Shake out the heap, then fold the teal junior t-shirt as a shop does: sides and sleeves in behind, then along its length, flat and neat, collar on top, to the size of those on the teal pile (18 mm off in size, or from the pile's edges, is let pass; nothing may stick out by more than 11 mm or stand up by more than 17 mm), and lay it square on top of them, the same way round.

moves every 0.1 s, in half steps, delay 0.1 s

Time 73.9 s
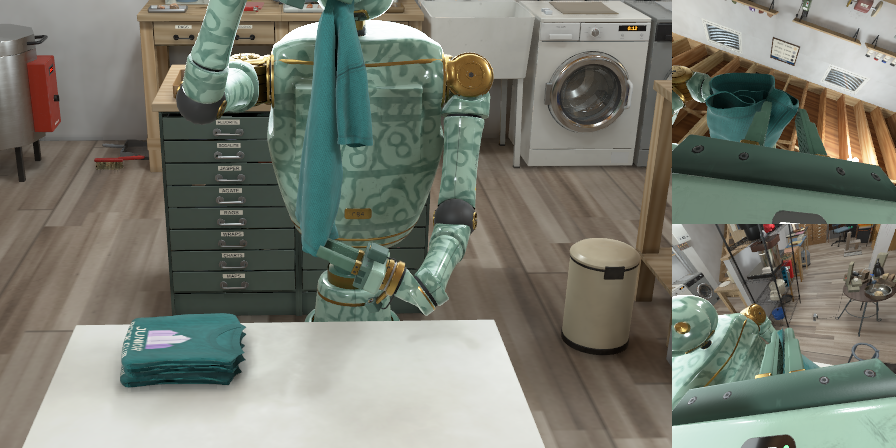C523 R507576690586534537540500408005e438623689 L493688670408462514485500401022e566700731

L499498510500500500490
L500500508
L500498506500500500497
L499498504
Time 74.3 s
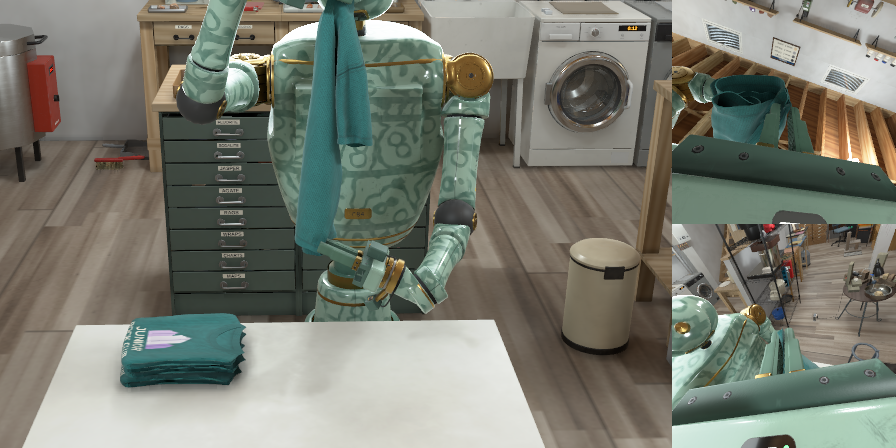C523 R507576690586534537540500408005e438623689 L493688672408462514485500401008e566702734

L499500502500500500503
L499500502500500500495
L499498502500500500495
L499498502500500500494
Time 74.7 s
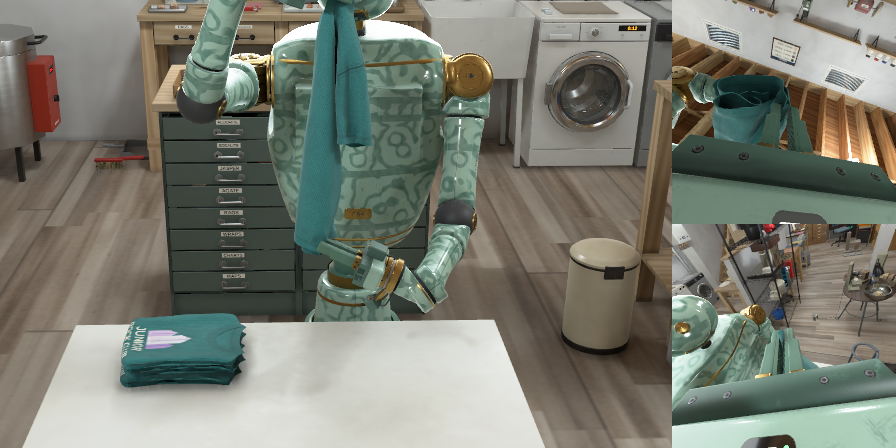C523 R507576690586534537540500408005e438623689 L493688673408462514485500401003e566702734

hold
L501500502
hold
hold
hold
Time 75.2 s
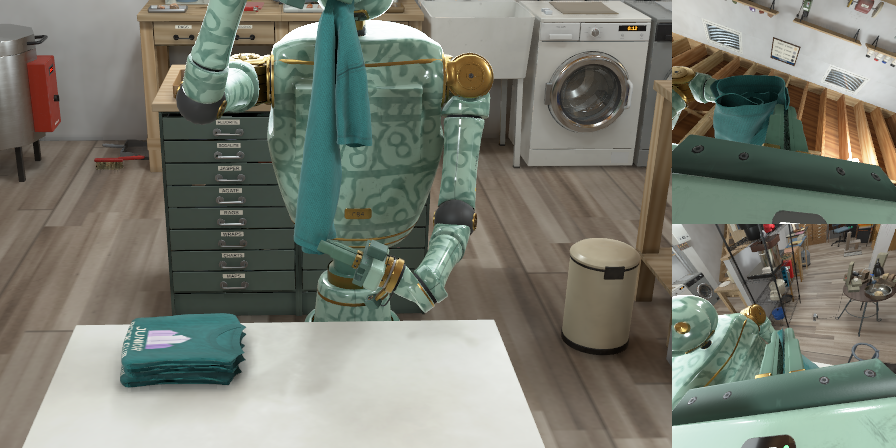C523 R507576690586534537540500408005e438623689 L493688673408462514485500401003e566702734

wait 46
R494506498497508505500 L527490499498498491500
R491514496495516511500 L555480496498496483500
R488520497496520514500 L569474497497496479500
R486522496496518514500 L567472497498496477500
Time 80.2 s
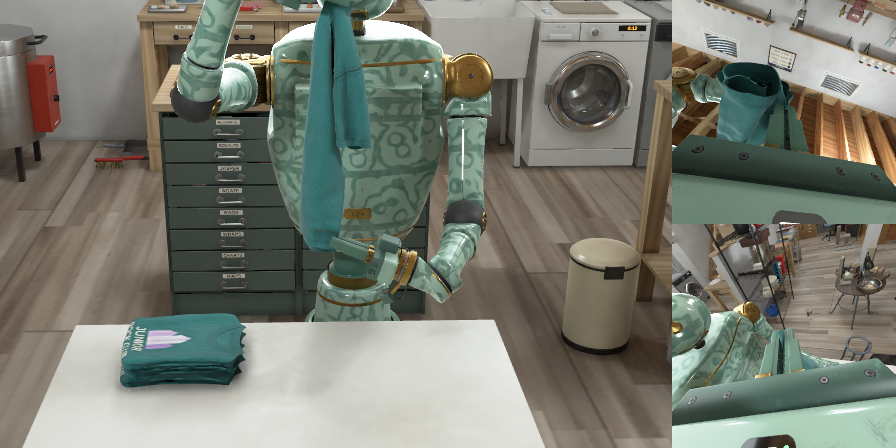C523 R505578689587539530533500406005e435623689 L501685672405470512487500401003e572703735

R483526494495516511500 L561470495498494477500
R483528494495516511500 L557468494498494477500
R483530495497514510500 L555466496498494477500
R483532495497514510500 L553464495496494476500
